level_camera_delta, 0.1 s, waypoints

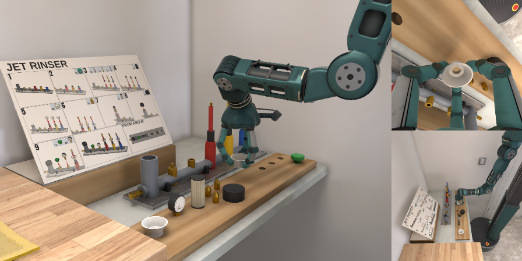R 115 316 924, 0 100 -1, -50 -1 -87, 31, tips 0 -24 152, 22 13 152, -18 11 152. Base. Camera 382, 0 25 97, 100 0 0

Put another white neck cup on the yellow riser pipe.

R501463525500501500485t500506498i490495496m510494496 B499500500
